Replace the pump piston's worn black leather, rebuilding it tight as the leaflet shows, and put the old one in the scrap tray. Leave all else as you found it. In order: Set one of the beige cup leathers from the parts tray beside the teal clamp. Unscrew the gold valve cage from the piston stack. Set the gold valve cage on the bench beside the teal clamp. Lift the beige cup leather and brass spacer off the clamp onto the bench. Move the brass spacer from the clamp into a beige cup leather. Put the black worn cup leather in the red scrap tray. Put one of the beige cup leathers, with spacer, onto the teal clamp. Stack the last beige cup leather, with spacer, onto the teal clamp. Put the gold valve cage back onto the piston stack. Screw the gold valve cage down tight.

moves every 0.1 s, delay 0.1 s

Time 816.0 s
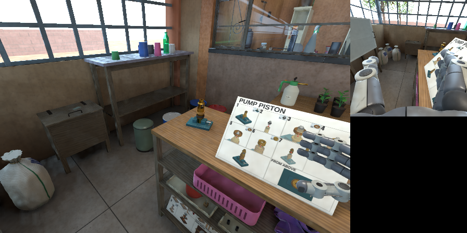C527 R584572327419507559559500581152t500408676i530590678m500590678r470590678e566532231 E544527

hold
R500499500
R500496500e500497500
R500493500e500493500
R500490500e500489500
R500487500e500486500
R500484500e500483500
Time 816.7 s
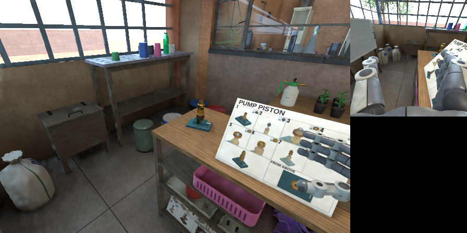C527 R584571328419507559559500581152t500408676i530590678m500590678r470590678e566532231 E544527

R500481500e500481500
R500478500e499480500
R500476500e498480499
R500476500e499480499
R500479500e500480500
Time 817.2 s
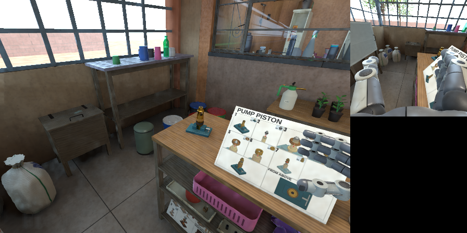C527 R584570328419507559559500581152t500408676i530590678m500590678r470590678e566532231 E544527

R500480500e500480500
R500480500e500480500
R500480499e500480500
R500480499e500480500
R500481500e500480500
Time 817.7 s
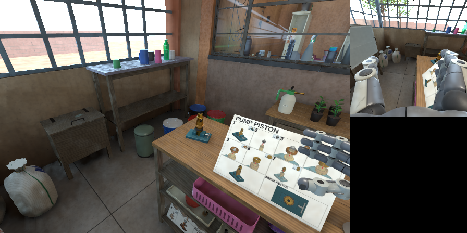C527 R584570327419507559559500581152t500408676i530590678m500590678r470590678e565531231 E544527

R500480500e500480500
R500480500e500480500
R500479500e500480500
R500480500e500480500
R500481500e500480500
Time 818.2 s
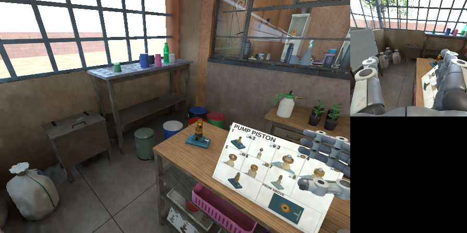C527 R584570327419507559559500581152t500408676i530590678m500590678r470590678e565531231 E544527

R500481500e501480500
R500479500e500480500
R500479500e500480500
R500480500e500480500
R500481500e500480500
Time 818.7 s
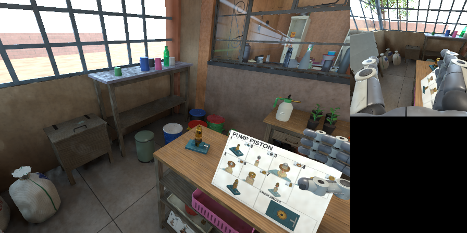C527 R584570327419507558559500581152t500408676i530590678m500590678r470590678e565531231 E544527

R500481500e500480500
R500479500e500480500
R500480500e500480500
R500481500e500480500
R500480500e500480500
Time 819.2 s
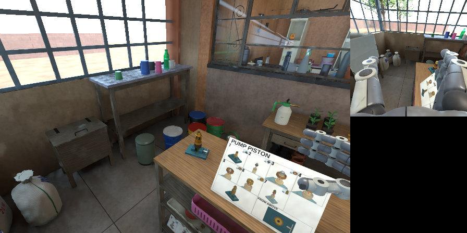C527 R584570328419507559559500581152t500408676i530590678m500590678r470590678e565531231 E544527

R500480500e500480500
R500480500e500480500
R500481500e500480500
R500481500e500480500
R500480500e500480500
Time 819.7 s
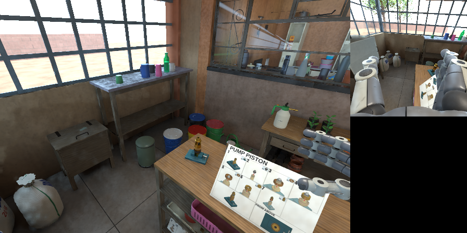C527 R584570328419507559559500581152t500408676i530590678m500590678r470590678e565532231 E544527

R500479500e500480500
R500480500e500480500
R500480499e500480500
R500479499e500480500
R500479500e500480500
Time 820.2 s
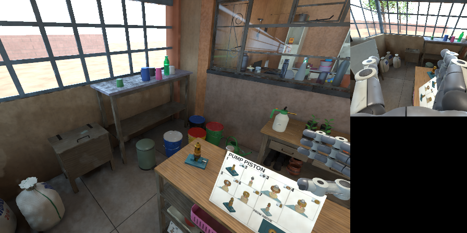C527 R584570327419507559559500581152t500408676i530590678m500590678r470590678e565532231 E544527

R500481500e501480500
R500481500e501480500
R500481500e500480500
R500483500e501480501
R500487500e502482501
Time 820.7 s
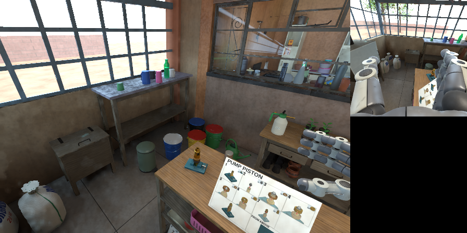C527 R584570327419507559559500581152t500408676i530590678m500590678r470590678e565532231 E544527

R500490500e501487500
R500493500e500493500
hold
hold
hold
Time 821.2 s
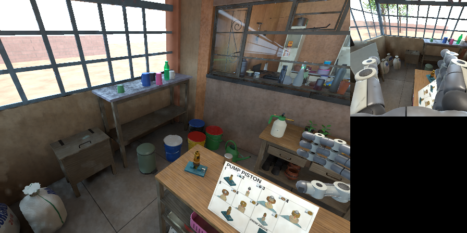C527 R584572327419507559559500581152t500408676i530590678m500590678r470590678e566532231 E544527

hold
E496502
E477513
E445531
E413550
E391562
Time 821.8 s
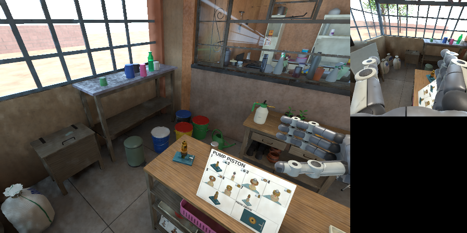C532 R569570338412507547547500588152t500408676i530590678m500590678r470590678e565530240 E536532

E386565
E399557
E430540
hold
hold
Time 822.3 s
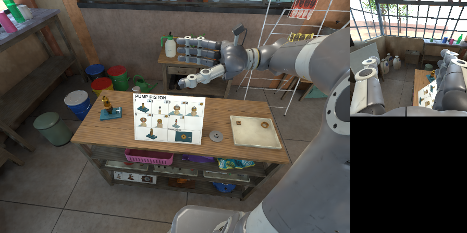C549 R505564361400507497497500600152t500408676i530590678m500590678r470590678e550524274 E506549

hold
hold
hold
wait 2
B505500500
B517500500
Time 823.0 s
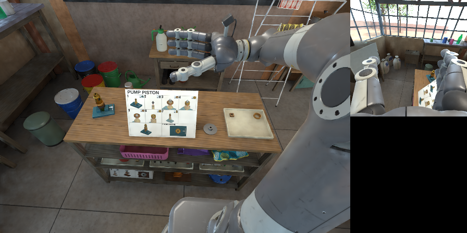C550 R501563362400507494494500600152t500408676i530590678m500590678r470590678e549524276 E504550

B533500500
B545500500
B550500500
B548500500
B540500500
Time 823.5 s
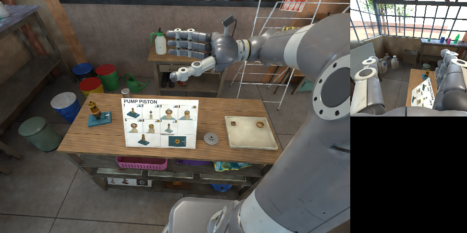C550 R501564362400507494494500600152t500408676i530590678m500590678r470590678e548524273 E504550

B527500500
B512500500
hold
hold
hold
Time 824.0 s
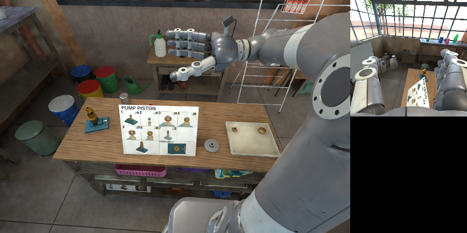C550 R501563362400507493493500600152t500408676i530590678m500590678r470590678e549524277 E504550

hold
hold
hold
hold
hold
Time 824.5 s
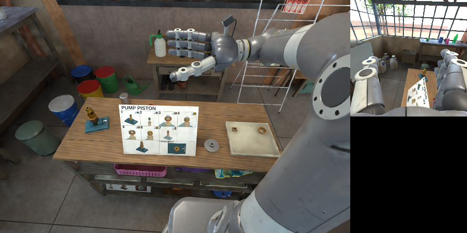C550 R501563362400507494494500600152t500408676i530590678m500590678r470590678e549524276 E504550

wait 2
Ri500506497r500506497
Ri500517492r500517492
Ri500524487r500524487
Ri500526483r500526483
Ri500518486r500518486
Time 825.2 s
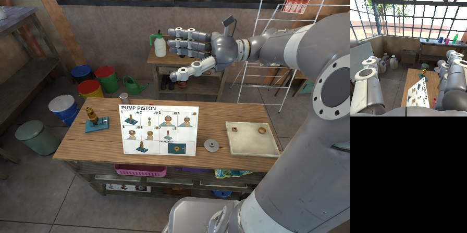C550 R501563362400507494494500600152t500408676i530606671m500590678r470606671e549524276 E504550

hold
Ri500505496r500505496
hold
R501501500t500504500m500496500
R508507502500501498500t500512500m500488500
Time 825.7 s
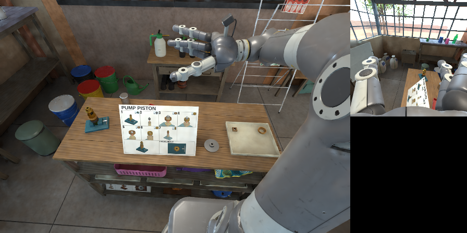C550 R501563362400507494494500600152t500407676i530626656m500590678r470626656e549524276 E504550

R517515504500503495500t500511500m500489500
R527524507500505492500t500510499m500490499
R534532509500506489500t500508499m500490499
R538535510500506488500t500507500m500489500
R538535510500506488500t500507500m500488500
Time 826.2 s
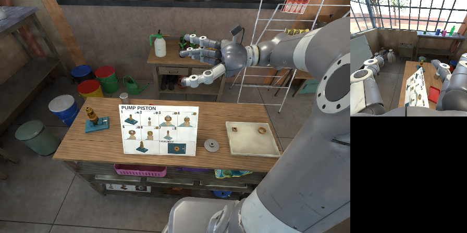C550 R512574365402518500500500600128t500422676i530625657m500573678r470625657e551524278 E504550

R538535510500506488500t500507500m500488500
R537535510499507488500t500507500m500488500
R537536510499507487500t500508499m500488500
R537535510499507487500t500508499m500488500
R537535510498507488500t500509500m500488500
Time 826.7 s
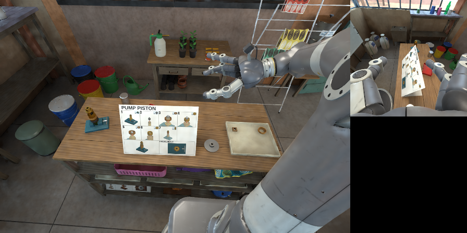C550 R533595371409539511512500599100t500432676i530625657m500555678r470625657e557526282 E504550

R537535510498507488500t500509500m500488500
R537535510498507487500t500510500m500495500
R537535510497506487500t500510500m500496500
R536535510497506488500t500510500
R536536511497507488500t500512500m500498500
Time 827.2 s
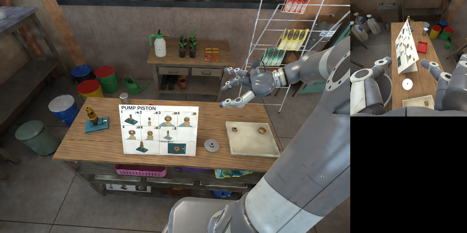C550 R554615377422559519524501597073t500445676i530625657m500542678r470625657e563529288 E504550

R537536511497507488500t500502500i500499500m500495499r500499500
R536535511497507488500t500511498i500497503m500479495r500497503
R536536511496507488500t500505500i500500499m500501500r500500499
R536536511496507488500t500512498i500497502m500491498r500497502
R536535511496507488500t500501500i500501499m500511502r500501499
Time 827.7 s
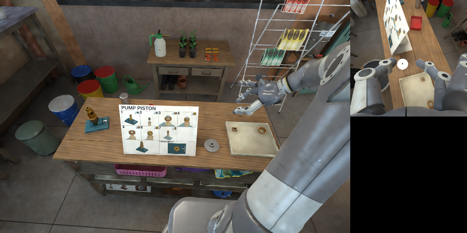C550 R575635383438575523536501593048t500458675i530624658m500529676r470624658e569534296 E504550

R536535511496507488500t500499501
R536536511496507488500i500505496r500505496
R536536512495507489500i500504496m500503501r500504496
R536536512495507489500t500499500i500502498
R536536512495507489500
